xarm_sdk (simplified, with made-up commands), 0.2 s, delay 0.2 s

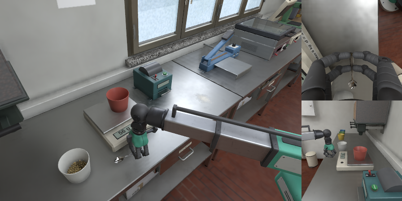R 250 763 887, -4 6 -100, -84 -54 0, 4, tips 18 -10 130, 18 10 130, -18 9 131, -18 -9 131. Camera -253 677 1618, 77 5 -63, 7 -100 2
arm.set_servo_cartesian([249.8, 763.2, 887.0, -179.9, 4.3, -57.1])
arm.set_gripper_position(25)
arm.move_thumb(18.4, -10.1, 130.2)
arm.move_index(18.4, 9.6, 130.4)
arm.move_middle(-18.4, 8.8, 131.1)
arm.move_ring(-18.4, -8.9, 130.8)

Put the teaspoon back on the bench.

arm.set_servo_cartesian([249.8, 763.5, 850.8, -179.9, 4.5, -57.1])
arm.set_gripper_position(3)
arm.move_thumb(18.4, -5.9, 128.8)
arm.move_index(18.4, -1.4, 123.1)
arm.move_middle(-18.4, 0.9, 127.3)
arm.move_ring(-18.4, 3.2, 121.7)
